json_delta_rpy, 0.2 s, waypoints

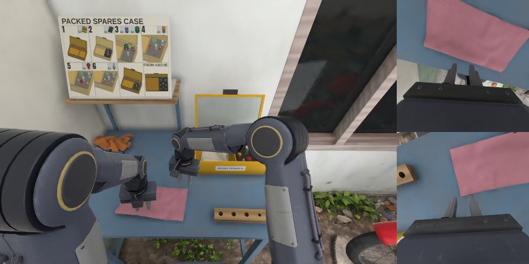R 443 58 78, -11 3 -99, 22 97 1, 28. L 336 204 82, -5 6 -100, 14 -99 -6, 29. Base. Head 0 41. Camera 56 1 696, 75 0 -66, 0 -100 0

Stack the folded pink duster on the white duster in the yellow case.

{"right": {"position": {"x": -0.1, "y": 1.3, "z": -4.7}, "rotation": {"roll": 0.5, "pitch": -0.4, "yaw": 2.0}, "grip": 0.28}, "left": {"position": {"x": -2.3, "y": -29.7, "z": -5.7}, "rotation": {"roll": 0.0, "pitch": -1.4, "yaw": -3.0}, "grip": 0.29}, "base": {"forward": 0.0, "left": -0.2, "turn_left": 0.0}}
